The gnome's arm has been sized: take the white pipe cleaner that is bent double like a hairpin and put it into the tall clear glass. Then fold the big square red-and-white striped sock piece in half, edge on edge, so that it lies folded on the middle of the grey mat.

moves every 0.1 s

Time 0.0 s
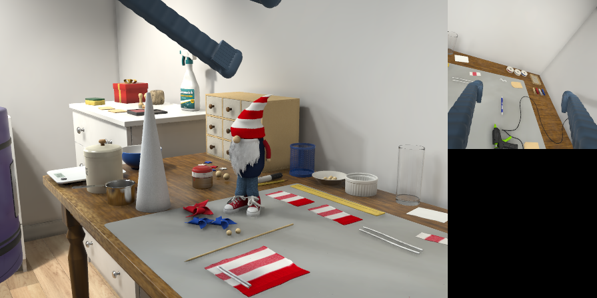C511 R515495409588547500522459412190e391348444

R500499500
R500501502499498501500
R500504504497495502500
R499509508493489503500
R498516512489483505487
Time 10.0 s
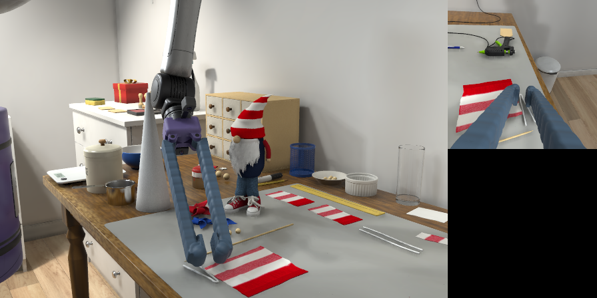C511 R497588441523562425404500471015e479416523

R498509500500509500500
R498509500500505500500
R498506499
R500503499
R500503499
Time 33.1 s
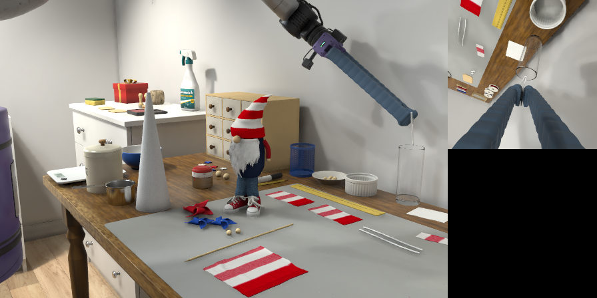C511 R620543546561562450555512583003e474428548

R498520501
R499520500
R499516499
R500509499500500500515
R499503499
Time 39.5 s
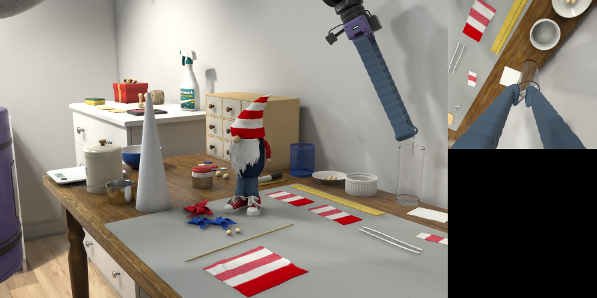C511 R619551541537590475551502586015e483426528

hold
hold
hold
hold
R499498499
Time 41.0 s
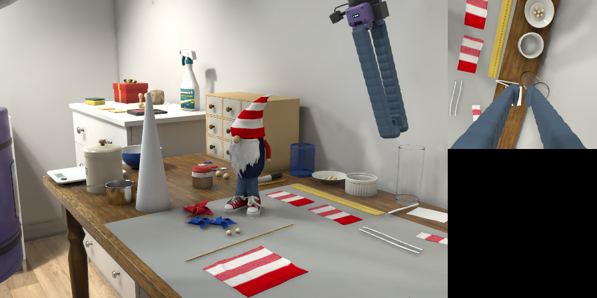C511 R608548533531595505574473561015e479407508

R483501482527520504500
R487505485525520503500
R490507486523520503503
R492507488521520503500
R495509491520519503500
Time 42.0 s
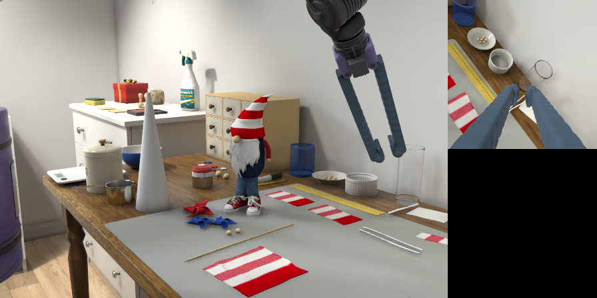C511 R601560522544577546589466471018e478401476

R502516493516519503500
R504518494515519503500
R504520496514519503500
R506520499513519502500
R507521500513518501500
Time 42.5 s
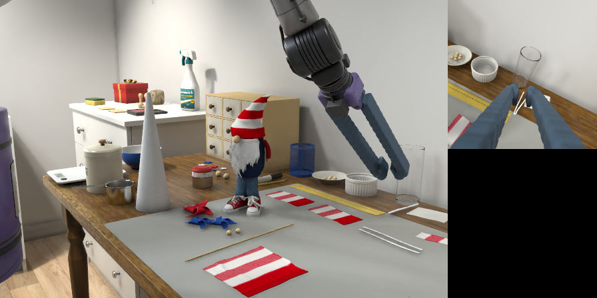C511 R603571520557567547574483435018e484409472

R507521502513518501500
R508523503512519501500
R508523503511519500500
R506519502508516499500
R504512500505511499500
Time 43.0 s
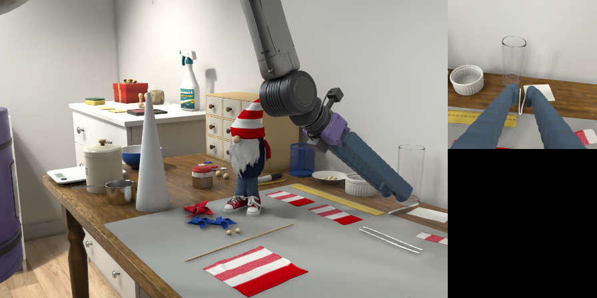C511 R608584521570559540551499414018e491421478

R502504500502506499500
hold
hold
R499497500500500500500
hold
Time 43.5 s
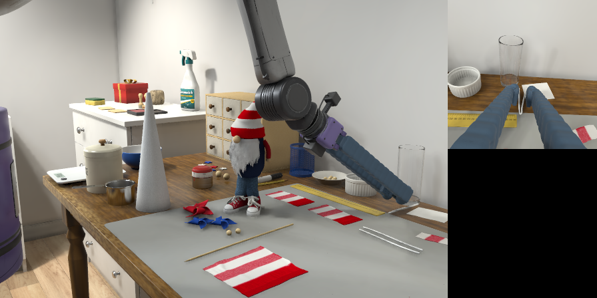C511 R608584521572558538547500412018e492423480

R499500500
R500504500500499500500
R500509500
R500512500501498500500
R500511500
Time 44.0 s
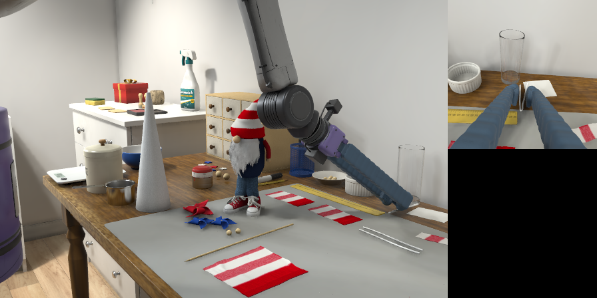C511 R608589521571558540549500413018e493427479

R500510499
R499506499
R499503499
hold
hold
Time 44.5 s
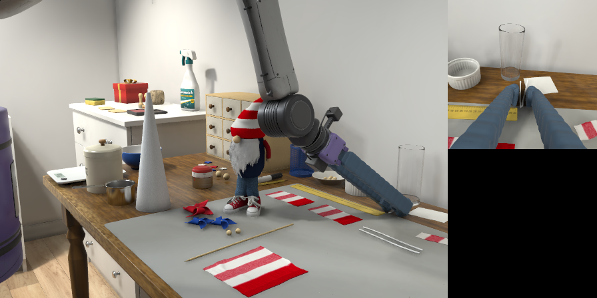C511 R608592521571558541549500413018e495431479

R499499500500500500496
R499499500500500500492
hold
R500499500500500500495
R500499500500500500495
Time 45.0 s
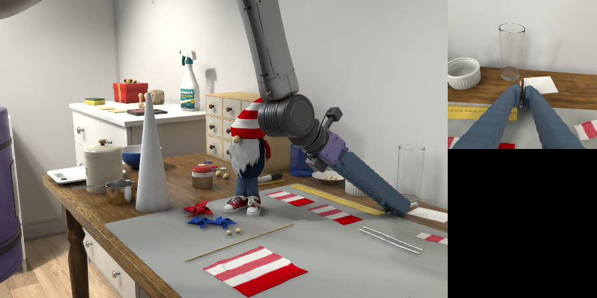C511 R608592521571558540549500413006e495431479

R499499500
hold
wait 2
R499496500
R499493499
R498488498
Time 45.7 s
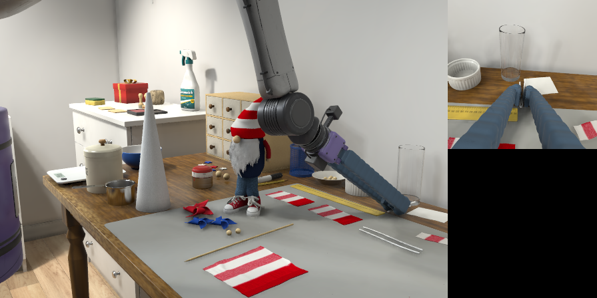C511 R608591521571558540549500413006e494430479

R497485497
R496483497
R495485496
R496490497
R499495499500499499500
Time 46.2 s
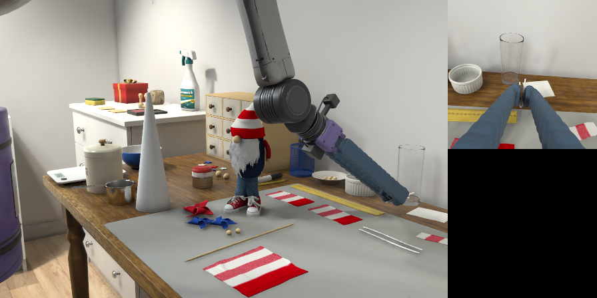C511 R606585520571558540549500413006e492424478

hold
hold
hold
R496494499500498500500
R492491498500494500500
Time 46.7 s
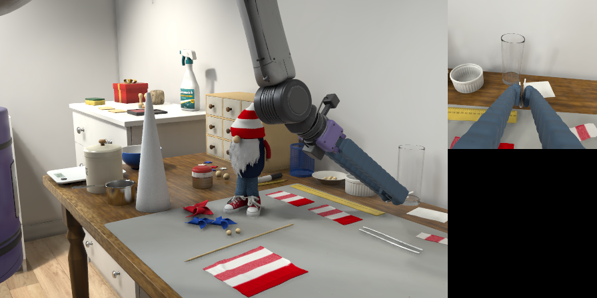C511 R605584520570557542552500414006e492424477

R487484497500489500500
R482480496500485499500
R479478495500482499500
R478477495501481500500
R478476495501480500500
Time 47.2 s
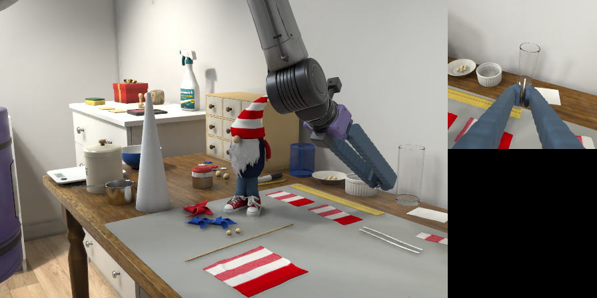C511 R596574518556557560574499432006e488418463

R477476496500479500500
R477476496500478500500
R478476495500477500500
R478476496500476500500
R478476497499476500500
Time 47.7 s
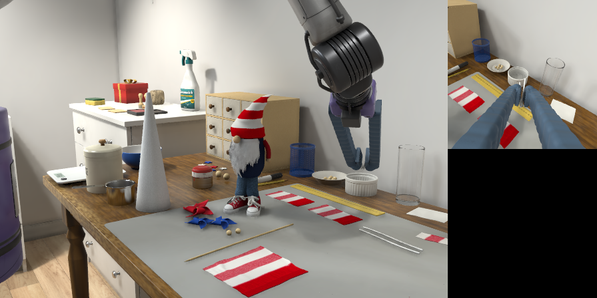C511 R584562516528558576594498467006e486418451

R479477498499477500500
R480477498499478500500
R482478499498477500500
R483477500497477500500
R485479501497478500500
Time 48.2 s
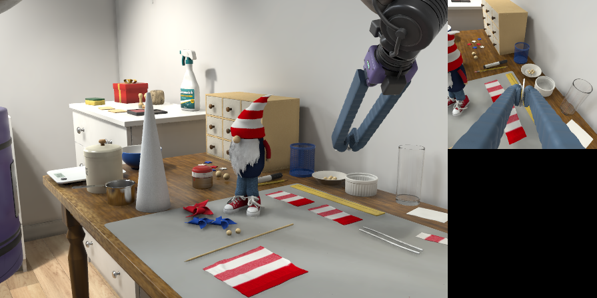C511 R575552515498562578600498504006e490425451

R486479502496479500500
R488480504494479500500
R491481505493479499490
R493483507491480498500
R496483508490482497500
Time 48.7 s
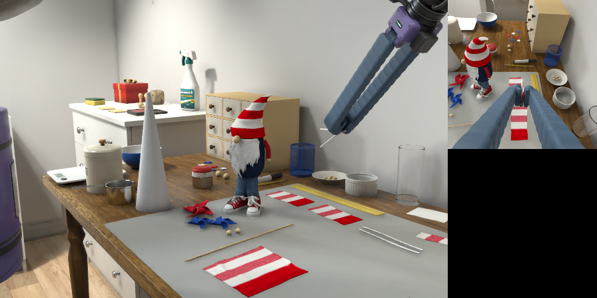C511 R569541517470574560590501545003e496437463

R499485509488483496500
R503487510486485495500
R505491511485487493500
R507492510484489491500
R509492509483491490500
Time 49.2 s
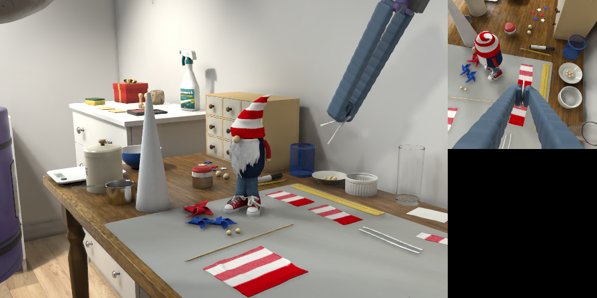C511 R572536522469591529577506564003e498439484

R512494509483493488500
R514496510483494486500
R515496508483495485500
R516496508483497484500
R516498509483498483500
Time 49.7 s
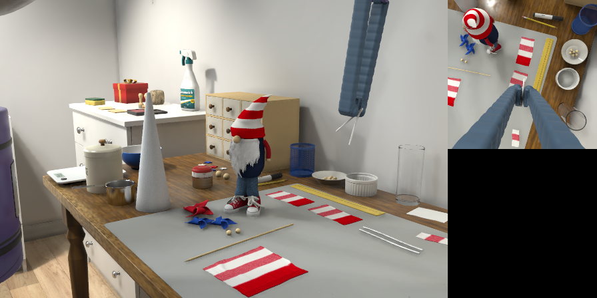C511 R580535527490599497573510568003e487420505

R517498510484498482500
R518498510485498481500
R520499510486498481500
R521500511487499481500
R525501512487499481500
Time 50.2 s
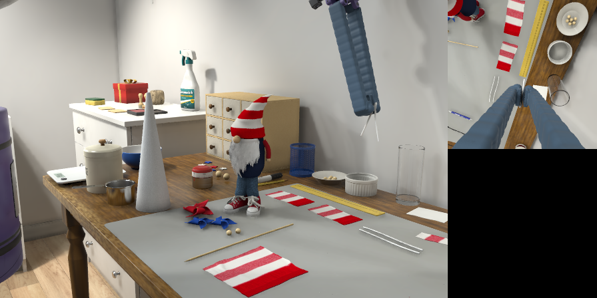C511 R592535533522593470573504568003e474406523

R530503514488499481500
R535504516491500484500
R539506518493500487500
R541508518496499491500
R540507516498499494500
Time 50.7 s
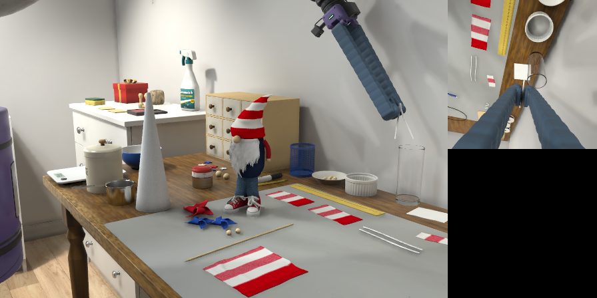C511 R612538542540581458574498568003e476420537

R532505512
R522503507
R512501504
hold
R500499500
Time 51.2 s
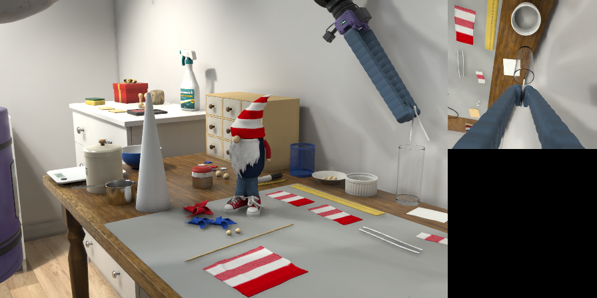C511 R621540545543580458573497568003e481435540

hold
hold
R497500501
R495500504
R492502507
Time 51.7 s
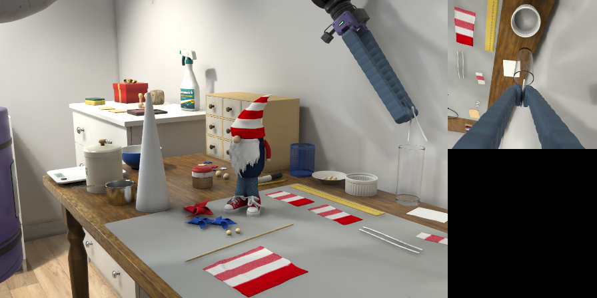C511 R620540546543580458573496568003e481434541

R491504507
R493506505
R496506502
R498505500
R499503499500500500500
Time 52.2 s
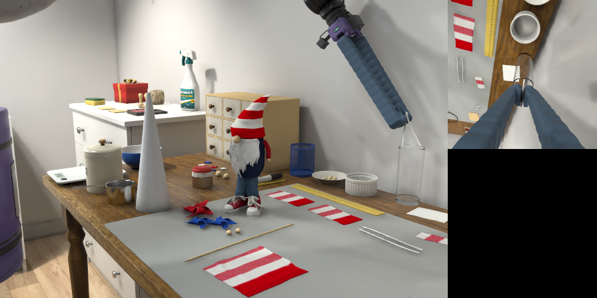C511 R617544549543580458573497568003e480434542

hold
hold
hold
R499501499
R499506499
R499511499
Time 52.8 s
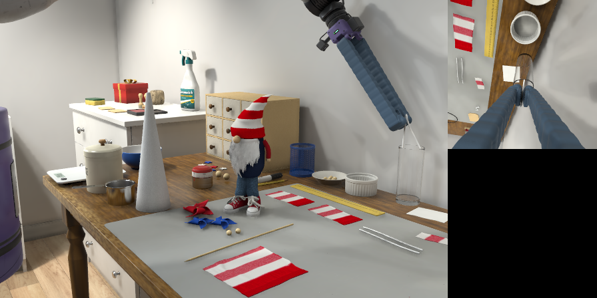C511 R617546548543580458573497568003e480435542

R499515500
R499517500
R500516499
R499511499
R499506499
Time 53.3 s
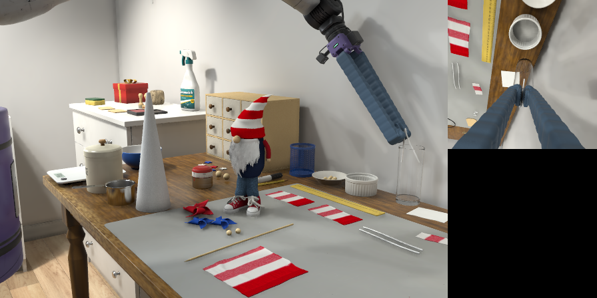C511 R617555548543580458573497568003e481439543

R499502500
R500500500500500500510
R500498499500500500506
R499498499
hold
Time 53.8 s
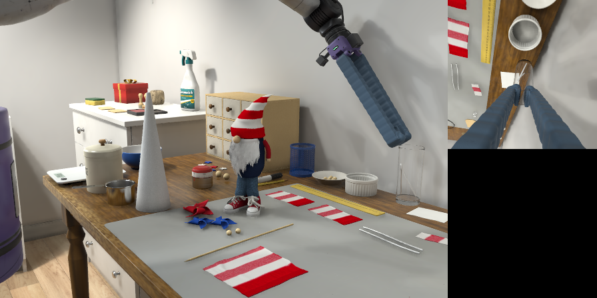C511 R617556548543580458573497568009e481439543

R499498500500500500510
hold
hold
hold
hold
hold
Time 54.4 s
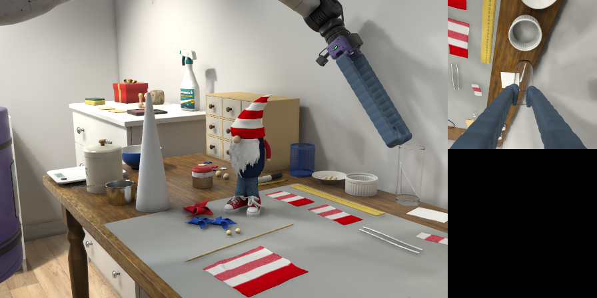C511 R617556548543580458573497568019e481440543

R498495498499498501500
R495491496497495502500
R491486492495490504500
R487483489493487506500
R484481485491484508500
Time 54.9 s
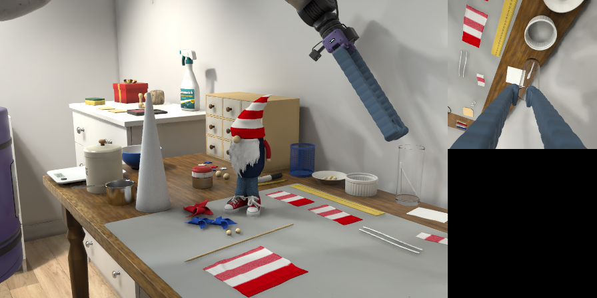C511 R614552546544579458563506577019e478430542

R481482483489482510500
R477484479489482511500
R474487476489483511500
R471491471488483511500
R469493469488484512500
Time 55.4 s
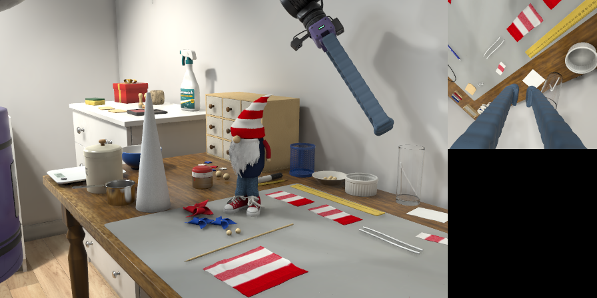C511 R600545532545578456526535590019e471410536

R468495466488484512500
R466496462488485513507
R464497460489486513500
R465499459489486513508
R465500458489486513500
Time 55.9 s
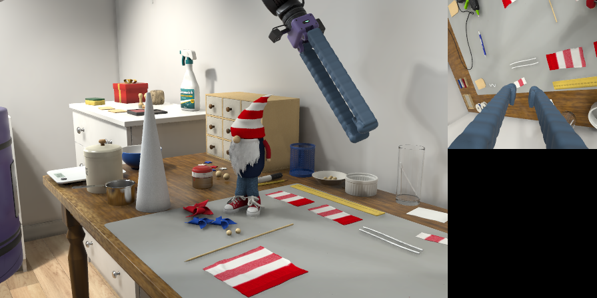C511 R581545512542578453490555583032e463395527

R465500459489487513506
R465500459489487513500
R465502458489487513506
R465503459490487513500
R465504459490487513506
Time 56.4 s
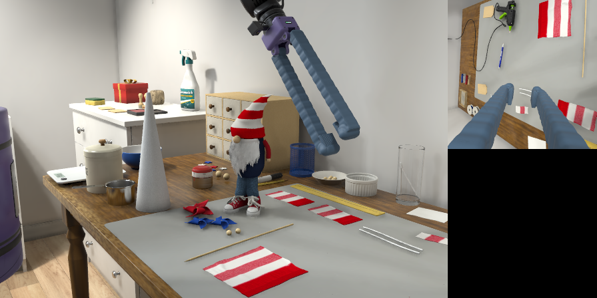C511 R562547490538577449456563564048e457385518

R465507459489487513500
R465509460488487514506
R465511461488486515500
R465513462488486515506
R465515464488487514500
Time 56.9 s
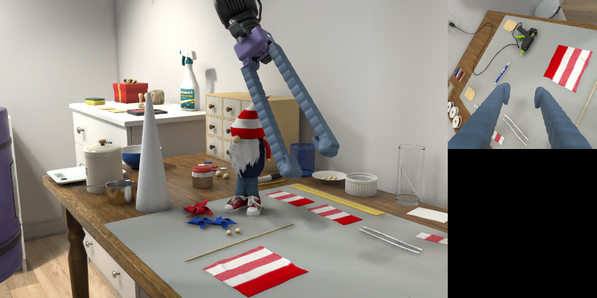C511 R543554469534575443426559534062e456381512

R466518466488487515506
R468519468488487515500
R470519470488487515506
R474520474487486514500
R476522476487486514506
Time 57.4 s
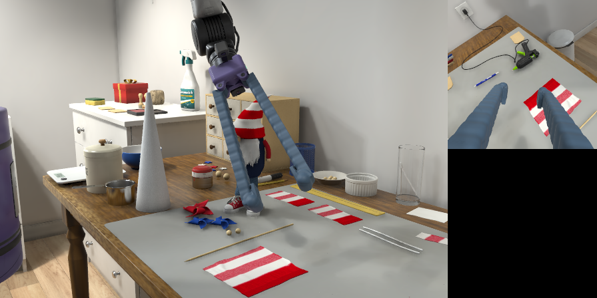C511 R527566453531570435408540499078e463388511

R479522479487486514500
R482521481487486514500
R486521485487486513500
R489522488487486512500
R492521491489486511500
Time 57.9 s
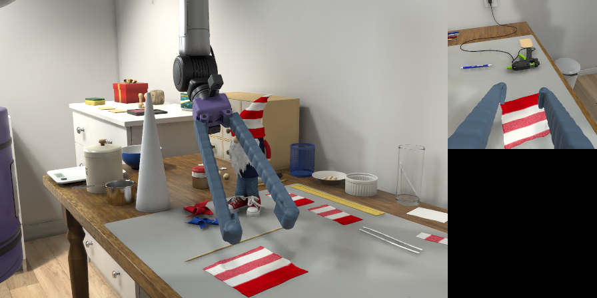C511 R520578445533561428406513468080e475404517

R493518494490487510503
R495512496493491507500
R498507498496495504500
R499503498498497502500
hold
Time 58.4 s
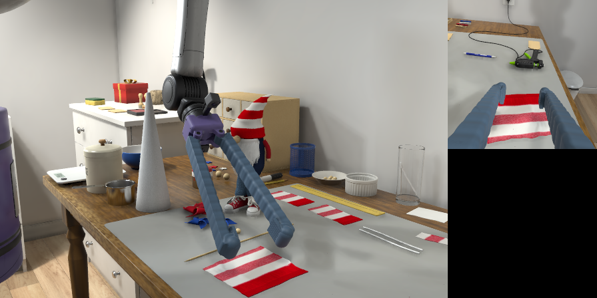C511 R518584443537557427411500455083e480415521

hold
R499498500
hold
hold
hold
R499505500
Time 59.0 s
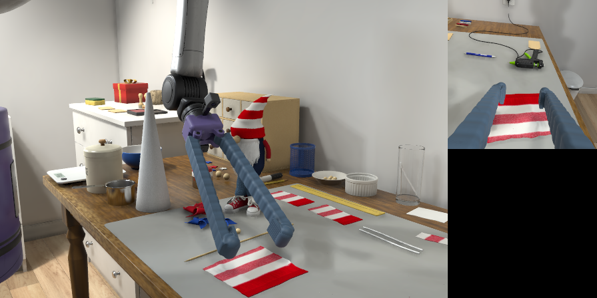C511 R518584443537557427411500455083e480415521

R499512501
R499518502
R499520502
R499515501
R500509501501500500500
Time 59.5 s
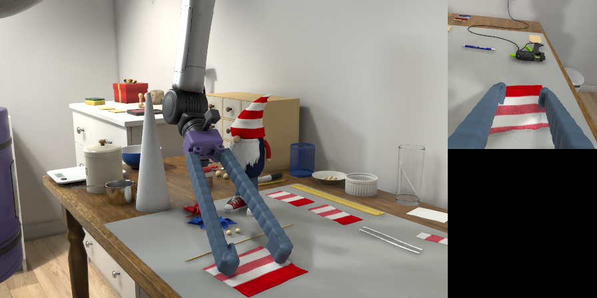C511 R518593444537557426411500455083e484425524

R503503500501499500500
R509503499501498501500
R518503499500496501500
R526503498500494500500
R532503498500492500500
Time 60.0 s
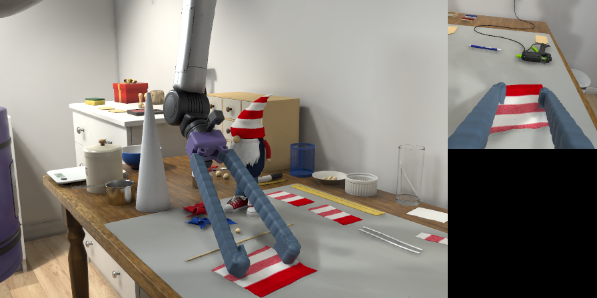C511 R523593444541557429413501451082e485425521

R537503498500491500500
R539503498500491500500
R539503498500491500500
R539503497500491500500
R538503497500491500500
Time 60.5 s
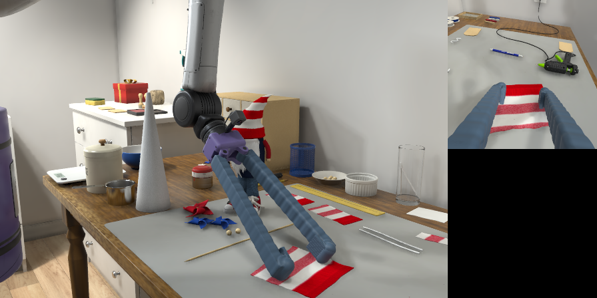C511 R542593443551558436422500438082e488424510

R535504497499491500500
R531504498499492500500
R523504499500495500500
R516504498499497500500
R510504499
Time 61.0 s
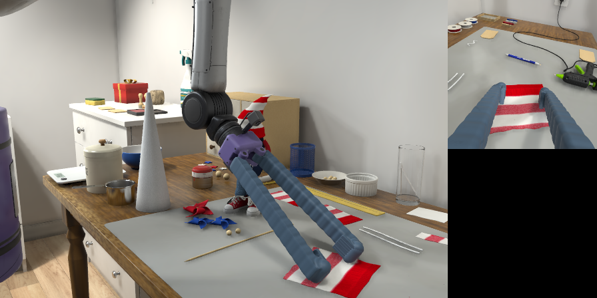C511 R554593442557558442429500430082e490424502

hold
hold
R504501499
R504498498
R502494497500499500497
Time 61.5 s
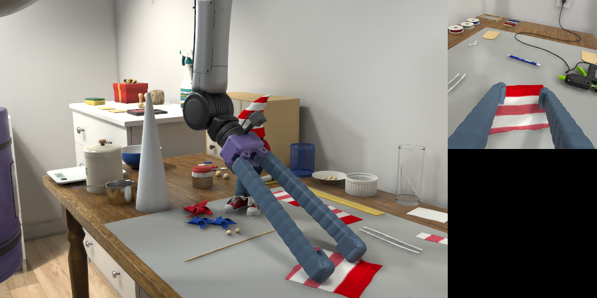C511 R555592442558558443430500429083e490424502

R498489496500498500490
R494488492499496500480
R491491490499494500468
R490494488500493499500
R489497487500492499481
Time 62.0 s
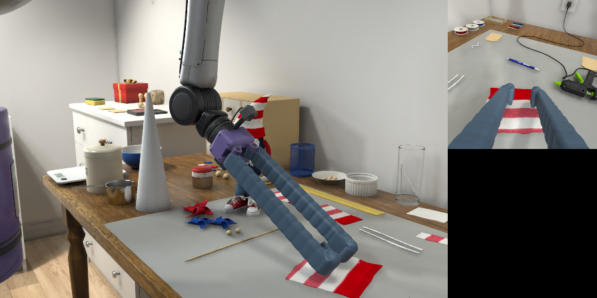C511 R552588438563558448436500423041e489420494

R489500488500492500500
R490503489500493500500
R492506493500495500500
R496509496500497500500
R498508498
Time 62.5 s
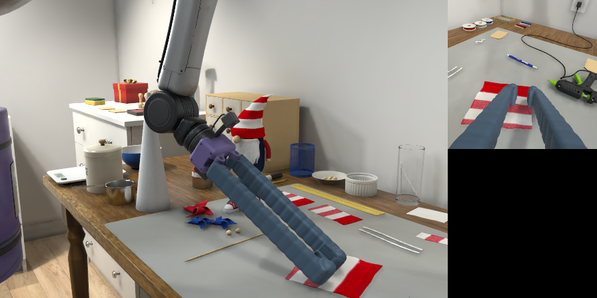C511 R548591434568558455445500416025e492424482

R499504498
R499501499
R500501500500500500492
R501501501
R501501503500500500490
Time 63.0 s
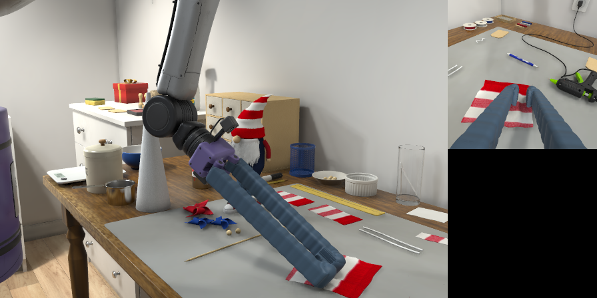C511 R548592434569557455445500416018e492425481

R502501504500500500493
R502501504500500500493
R502501504
R501501503500500501497
R501501503
